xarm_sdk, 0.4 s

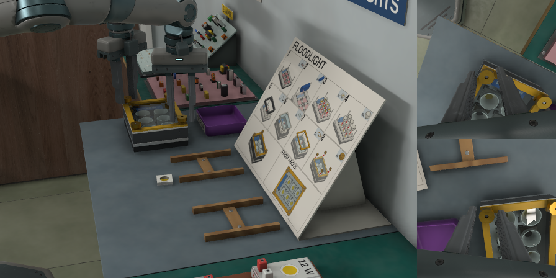R 662 114 78, 0 0 -100, -97 -26 0, 35. L 478 204 79, 0 0 -100, 43 90 0, 35. Base. Camera 1112 -1188 657, -26 87 -42, 96 27 -2
right.set_servo_cartesian([662.3, 113.7, 78.2, -180.0, -0.1, -74.8])
right.set_gripper_position(234)
left.set_servo_cartesian([477.5, 203.9, 79.4, -179.9, 0.1, 154.7])
left.set_gripper_position(232)
base.move(0.0, 0.0, 0.0)

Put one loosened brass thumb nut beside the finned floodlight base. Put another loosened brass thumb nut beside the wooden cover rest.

right.set_servo_cartesian([662.0, 113.9, 78.0, -180.0, -0.2, -96.4])
left.set_servo_cartesian([477.5, 204.5, 79.3, -179.9, 0.0, 133.2])
